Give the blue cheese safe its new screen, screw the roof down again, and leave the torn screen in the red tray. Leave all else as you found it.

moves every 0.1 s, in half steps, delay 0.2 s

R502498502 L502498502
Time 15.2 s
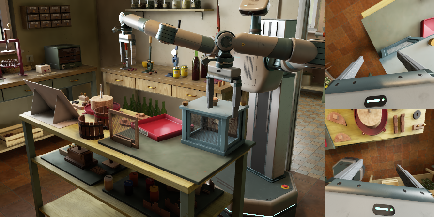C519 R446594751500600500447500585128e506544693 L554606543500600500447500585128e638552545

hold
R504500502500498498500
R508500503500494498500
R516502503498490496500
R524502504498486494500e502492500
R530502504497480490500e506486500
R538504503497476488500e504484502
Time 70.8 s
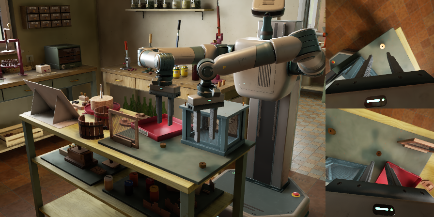C519 R500626580500600499422500563043e480566664 L537624533500600499408499460053e621537533

R523390558502548500500e499434536 L521378561
R523404568502548500500e500422550 L526392576500504500500
R528424580502548500500e497430564 L534426598
R533440590500548498500e494448575 L541460615
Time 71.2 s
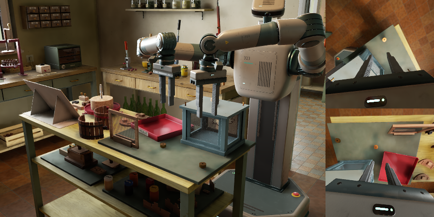C519 R503607589500600500442500582043e480555670 L540604541499600500408499461053e625525537

R538462603500548498500 L544486629502502498500
R541476613500548500500 L544496631502502498500
R542488621502548500500 L544498631
R544494625502548500500 L542500625502502500500
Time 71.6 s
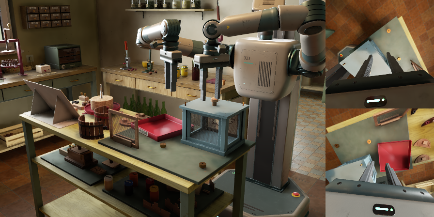C519 R508597604500600499467501594043e479548684 L546597560499600499407499463053e628517541

R544498625502548498500e496496599 L536508599e492478523
R544500619502546498500e500496596 L525514568
R538500601502538498500 L515512537
R530500576502528498500
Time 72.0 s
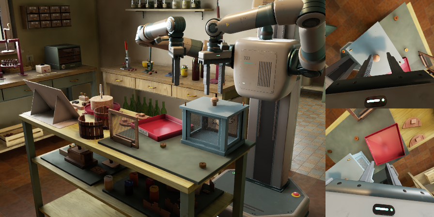C519 R515597625499600499494501600043e478547701 L552597579499600499407499463053e628512545

R518500545502516500500
hold
hold
R504498502
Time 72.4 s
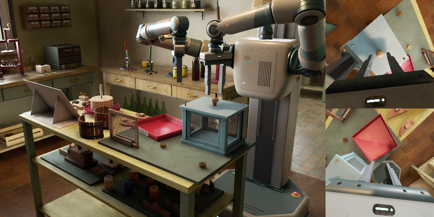C519 R519597636500600500510501600043e478547709 L553599582500600500407500463053e627512545

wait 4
R504496498
hold
hold
hold
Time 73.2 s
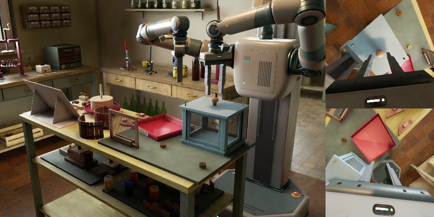C519 R519597637500600500510500599043e478546708 L553599582500600500407500464053e627512545

L504502500
L504512500
L504526500
L504538500
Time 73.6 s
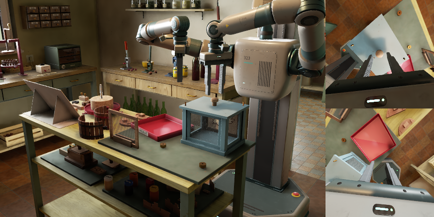C519 R519597637500600500510500599043e478546708 L553599582500600500407500464053e627512545

L504546500
L504546500
L504540500
L504526500
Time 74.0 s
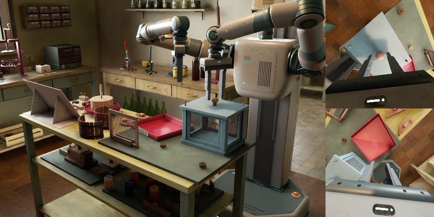C519 R519597637500600500510500599043e478546708 L553606582500600500407500464053e625515544

hold
L502504500
hold
hold
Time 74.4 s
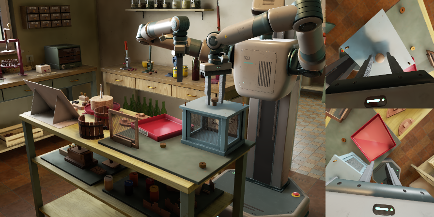C519 R519597637500600500510500599043e478546708 L553610582500600500407500463053e624517543

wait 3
L504498500
hold
hold
L502498500500500500462
hold
hold
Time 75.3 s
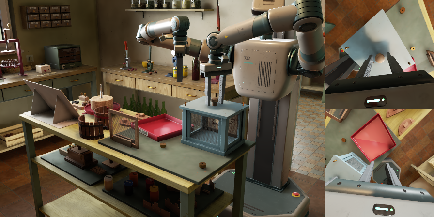C519 R519597637500600500510500599043e478546708 L553610582500600500407500463044e625517543

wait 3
L504484500
L504470500
L502456500
R506498500500502500500 L502452498
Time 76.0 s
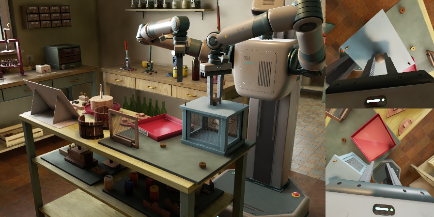C519 R519597637500600500510500599043e478546708 L553609582500600500407500464032e625516543

R521498486500506500500 L499446484
R540498469500514500500 L493448464e514490501
R564500447500522500500 L482460429e513506489
R585500429500530500500 L474478398e508522479
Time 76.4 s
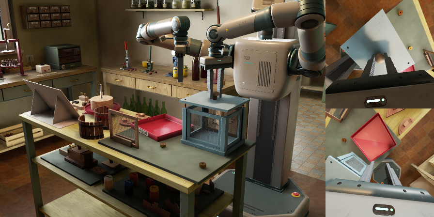C519 R522597635500600500513500599043e478545705 L553601580500600500407500464032e627514543

R598504416500536500500 L468490376e502536472
R605508411500538500500 L463496366e496542472
R607512411498538500500 L463496366e490542477
R607514413498538498500 L463496366e482544481
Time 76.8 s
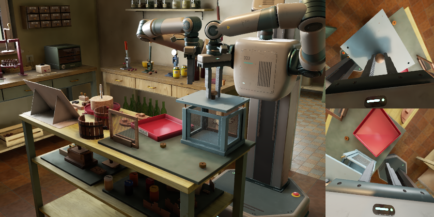C519 R536597622500600501531499595043e482538685 L547598561500600501407500464032e629518540

R607516413498540498500e554464367 L463496366e477544486
R605518411498540498500e560468371 L463496366e469546490
R601520414498538500500e564474377 L465496366e459546495
R594528420498534500500e561486387 L466496372e452548502
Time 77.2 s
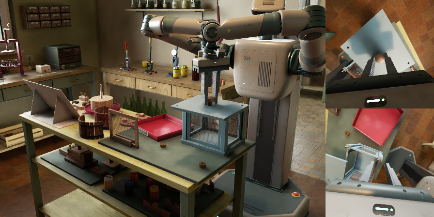C519 R553600607500600501552500585043e490531663 L541598539500600501407501464032e626525537

R568538446498524500500 L472496394e452542506
R538544471 L478496420
R515534491 L486496453
R504518500
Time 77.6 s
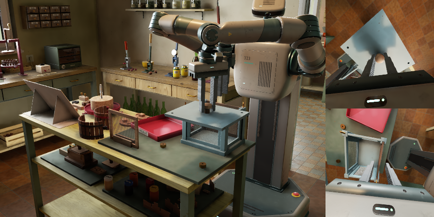C519 R565606596499600501565500576043e499530647 L536598520500600501407500464032e619532537

hold
hold
hold
hold
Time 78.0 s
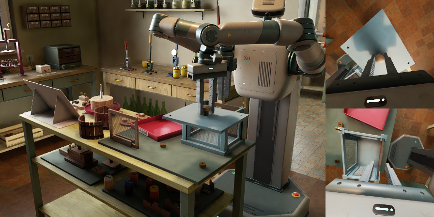C519 R566609596500600500565500576043e499531646 L535598517500600500407500464032e618533537

hold
hold
R500498504 L498494504
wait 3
L502496504
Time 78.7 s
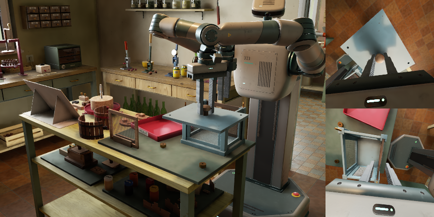C519 R565609596500600500565500576043e498531647 L534598517500600500407500464032e617533537

hold
hold
R500512502
R500526502
R500540502
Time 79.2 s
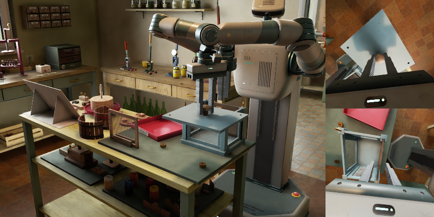C519 R565609596500600500565500576043e498531647 L534598518500600500407500464032e618533537

R500544502
R500544502
R500540504
R500526504
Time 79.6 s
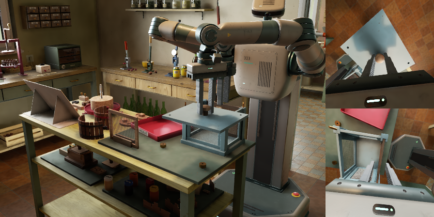C519 R565616596500600500565500576043e497536645 L534598517500600500407500464032e618533537

hold
hold
hold
hold
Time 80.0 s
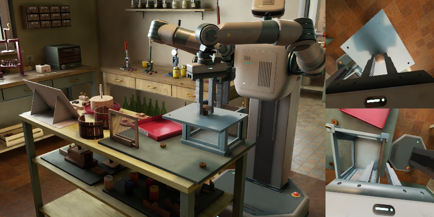C519 R565620597500600500565500576043e497538644 L534598518500600500407500464032e618533537

R500498500500500500460
R500498500500500500460
R502498502500500500467
hold
R502498502
